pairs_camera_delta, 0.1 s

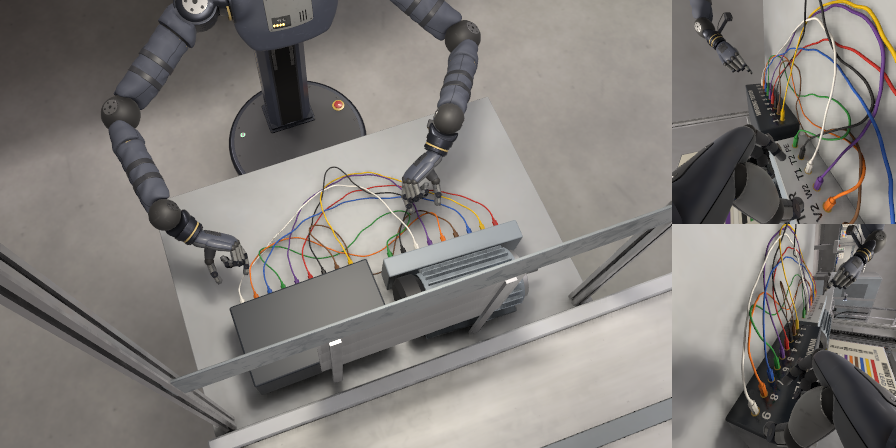R -253 122 1657, 24 92 31, 94 -30 17, 34, tips 15 13 125, 15 80 126, 7 44 74, -10 40 66, -21 39 60. L 221 -49 1702, 27 91 31, 95 -30 5, 33, tips 15 -14 125, 15 -80 125, 6 -44 74, -10 -41 66, -21 -39 59. Base. Camera 1688, -2 -38 -93

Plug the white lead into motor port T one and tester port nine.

R: position x=-10 y=-24 z=-9 rotation rx=+0.0 ry=+0.0 rz=-0.1 grip=+1 thumb thumb_x=+0 thumb_y=+0 thumb_z=+0 index index_x=+0 index_y=+0 index_z=+0 middle middle_x=+0 middle_y=+0 middle_z=+0 ring ring_x=+0 ring_y=+0 ring_z=+0 little little_x=+0 little_y=+0 little_z=+0 | L: position x=+42 y=-31 z=+3 rotation rx=+0.1 ry=-0.1 rz=+0.1 grip=+1 thumb thumb_x=+0 thumb_y=+0 thumb_z=+0 index index_x=+0 index_y=+0 index_z=+0 middle middle_x=+0 middle_y=+0 middle_z=+0 ring ring_x=+0 ring_y=+0 ring_z=+0 little little_x=+0 little_y=-1 little_z=+0 | base forward=+0 left=+0 turn_left=+0.0
